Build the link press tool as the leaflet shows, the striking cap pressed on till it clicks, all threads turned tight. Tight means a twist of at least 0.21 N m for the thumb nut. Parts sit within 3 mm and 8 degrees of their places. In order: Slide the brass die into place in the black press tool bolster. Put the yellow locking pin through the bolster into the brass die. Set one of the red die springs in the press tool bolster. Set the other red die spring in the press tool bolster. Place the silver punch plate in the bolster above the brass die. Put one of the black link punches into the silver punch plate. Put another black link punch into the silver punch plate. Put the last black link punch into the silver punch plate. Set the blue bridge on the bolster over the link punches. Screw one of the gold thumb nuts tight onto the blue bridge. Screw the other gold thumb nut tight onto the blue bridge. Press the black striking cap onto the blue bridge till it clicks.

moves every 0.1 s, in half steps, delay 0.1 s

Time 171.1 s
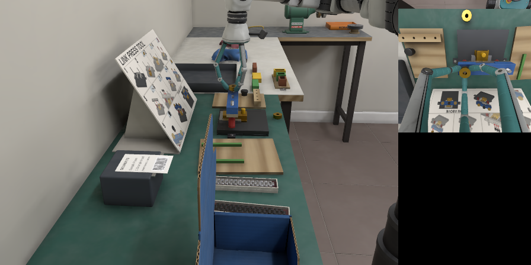C525 R526592531497600500422497438023t500483699i516510698m484510699e610529566

hold
R502498497500518500500
hold
hold
hold
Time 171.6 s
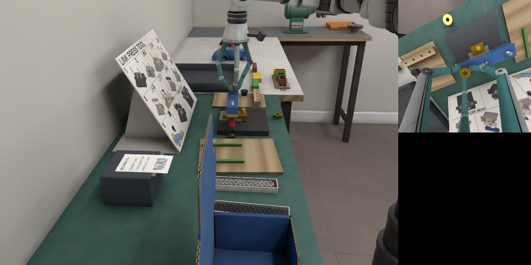C525 R526592531497600500414497449023t500484699i516510698m484510699e610529566

R502500497500496500500t500509498i488493496m513493496
R502500497500488500500t500501500i500500501m500500501e504494501
R502500497500452500500t500499500i501500500m499500500
R500500497502412501500t500498500i502500500m499501500
R500498497504382501500i502500499m500501499
R500496497504368501500t500498500i502501500m499502500
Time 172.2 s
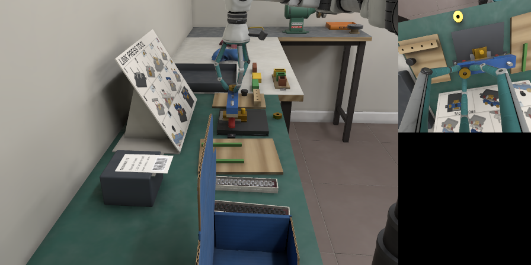C525 R526593531497600500441498419029t500481700i518511699m481511700e610528566

R500496497504366501500t500497500i502502500m498502500
R501496498504364501500i500501500m499501500
R501498498504364501500t500497500i501500500
R502498497504364501500e506494502
R502498497504366501500i501500501
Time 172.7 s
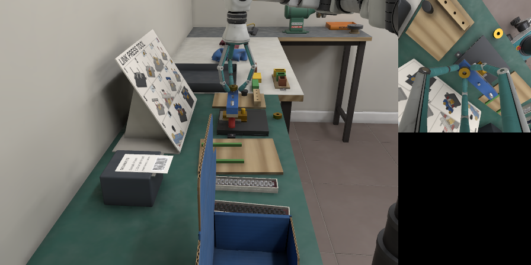C525 R526593531497600500536501407034t500476700i520512699m479512700e610529566

R501496498504366501500m499500500
R501496498504364501500i501500501
R501496498504364501500
R502498497504364501500
R502498497504366501500
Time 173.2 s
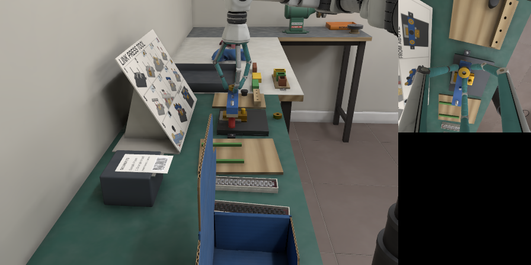C525 R526593531497600500598503478036t500476700i521512700m479512700e610528566

R502498497504364501500
R501498498504364501500
R500496497504364501500e504496501
R500496497504366501500
R500496497504366501500
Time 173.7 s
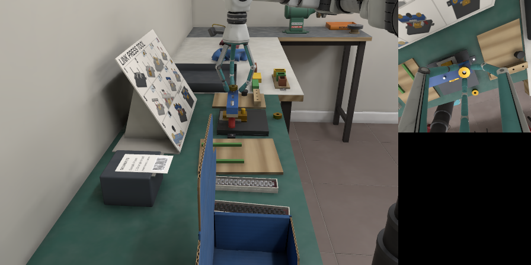C525 R526592531497600500572502569036t500476700i521512700m479512700e610528566

R502498497504364501500
R501498498504364501500
R501496498504364501500
R501496498504366501500
R502498497504366501500e504496501
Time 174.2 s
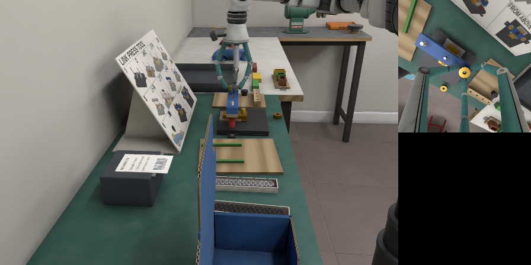C525 R526592531497600500482500598036t500476700i521512700m479512700e610529566

R502498497504364501500
R502498497504364501500
R501496498504364501500
R501498498506372499500
R501498498503408500500
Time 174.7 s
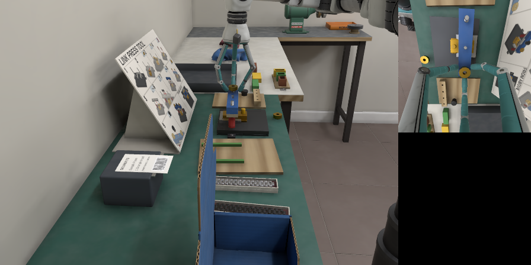C525 R526593531497600500408497540036t500476700i521512700m479512700e610528566

hold
hold
hold
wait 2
Rt500505500i495497500m505497500
R502496497500502500500
